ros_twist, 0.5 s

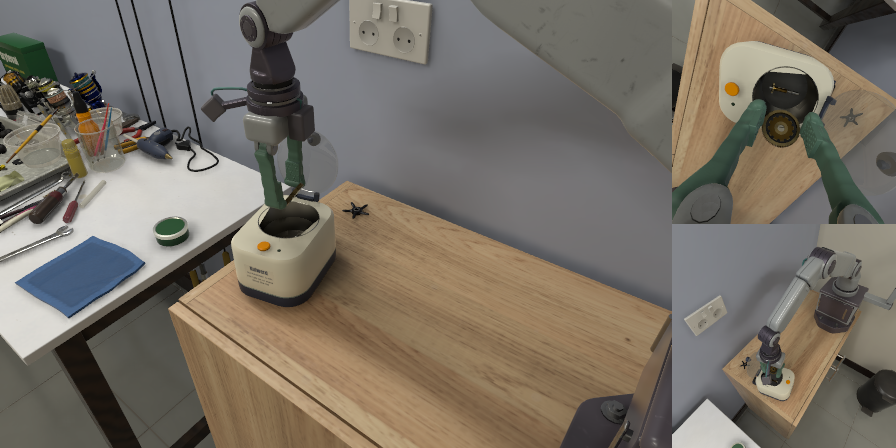R 535 -50 145, 1 -1 -100, 25 -97 1, 40. Camera 115 339 511, 51 -61 -61, -78 -63 -3

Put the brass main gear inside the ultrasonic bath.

twist: {linear: {x: 0.002, y: -0.002, z: -0.039}, angular: {x: 0.01, y: 0.01, z: -0.01}}
gripper: {position: 0.034}
